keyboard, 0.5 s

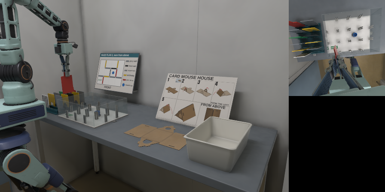R -490 144 1276, 1 100 1, 88 0 -48, 3. Base. Camera 427, -1 23 97, 100 2 0

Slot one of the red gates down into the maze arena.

> d17 f25 s10 e8 x3
